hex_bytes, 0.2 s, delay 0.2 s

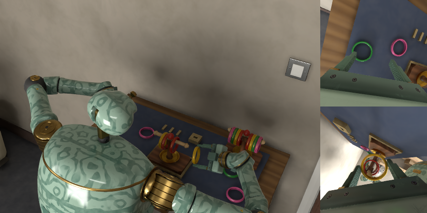R 198 1124 1123, -73 41 55, -21 62 -75, 75. L -157 1145 1363, 26 95 16, 90 -17 -41, 95. Base. Camera 2085, 2 61 79, 100 -3 0

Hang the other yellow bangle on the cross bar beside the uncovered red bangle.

7747E48548427F98925CD7DF7AC88C85F84F85A230800800800
